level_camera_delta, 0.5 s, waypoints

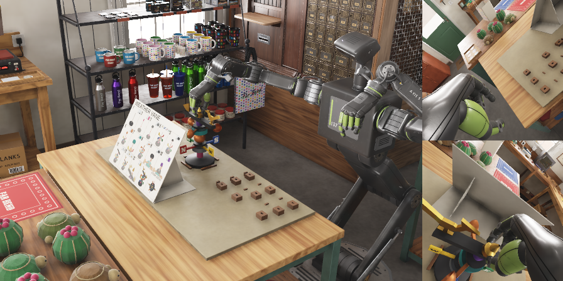R -48 765 1900, -3 100 -1, -88 -3 -47, 8, tips 8 31 124, 22 65 125, 7 44 70, -10 41 62, -21 40 56. L 456 653 1457, 0 100 1, 91 0 41, 21, tips 15 -22 124, 15 -72 126, 6 -43 74, -10 -40 66, -21 -39 59. Base. Camera 1008, 0 42 91, 100 0 0

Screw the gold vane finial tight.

R501499500500500500506t507495500i494505500m500500499r500500500l500500500 L501500500500500500501t500500500i500500500m500500500r500500500l500500500 B500500500
